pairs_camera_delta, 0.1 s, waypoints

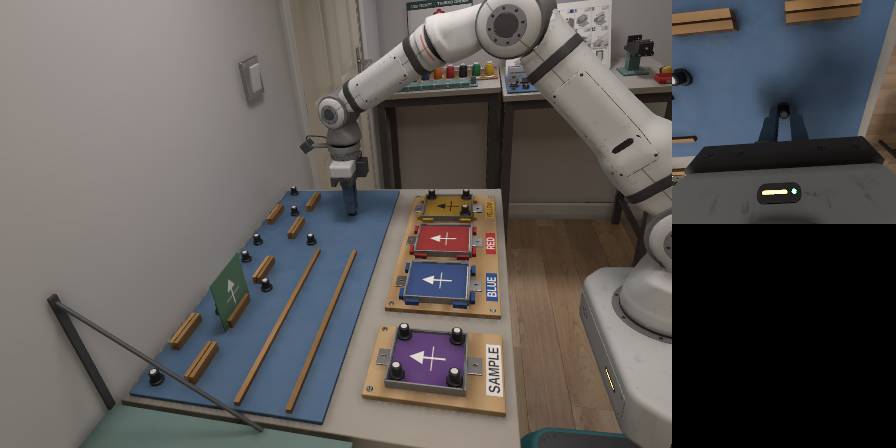R 36 -42 1048, 13 86 49, 26 -51 82, 14. Base. Camera 506, -13 -86 -48

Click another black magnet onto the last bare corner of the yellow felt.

position x=+0 y=-6 z=-4 rotation rx=-0.1 ry=-0.2 rz=+0.6 grip=-13 | base forward=+1 left=+0 turn_left=+0.0
